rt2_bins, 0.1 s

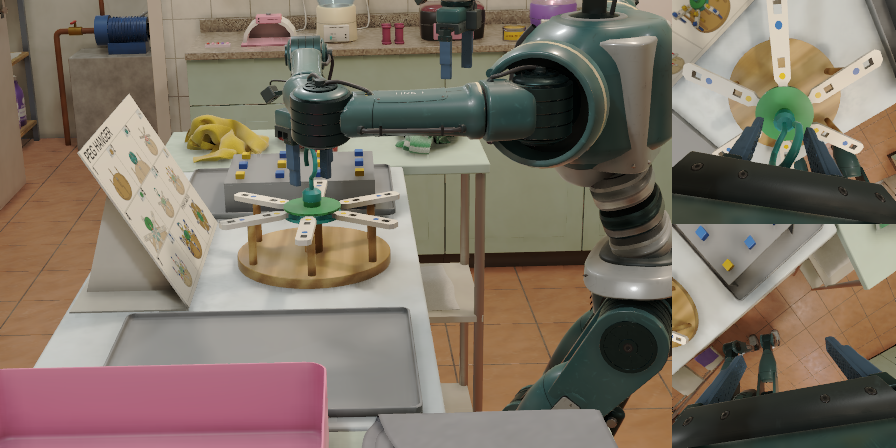R 364 -313 275, 0 0 -100, 0 -100 0, 110. L 481 109 159, 0 0 -100, -44 -90 0, 56. Base. Camera -362 1761 697, 41 -85 -32, -90 -43 -3

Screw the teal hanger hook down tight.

0 128 128 128 128 128 128 0 128 128 128 128 128 171 86 128 128 128
